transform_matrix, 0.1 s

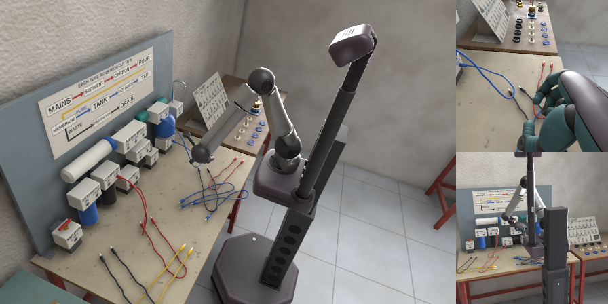R 437 111 275, 47 -16 -87, -29 -96 2, 15, tips 17 26 106, 17 68 107, 6 44 74, -10 40 66, -21 39 59. Base. Camera 40 1081 1161, 20 -76 -62, -92 -36 14
matrix: 0.830 -0.293 0.474 0.437 -0.244 -0.956 -0.163 0.111 0.501 0.019 -0.865 0.275; gripper: 0.015; thumb: 0.017 0.026 0.106; index: 0.017 0.068 0.107; middle: 0.006 0.044 0.074; ring: -0.010 0.040 0.066; little: -0.021 0.039 0.059
base: 0.000 0.000 0.000

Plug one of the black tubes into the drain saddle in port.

matrix: 0.822 -0.311 0.476 0.423 -0.268 -0.950 -0.158 0.122 0.502 0.002 -0.865 0.239; middle: 0.006 0.044 0.073
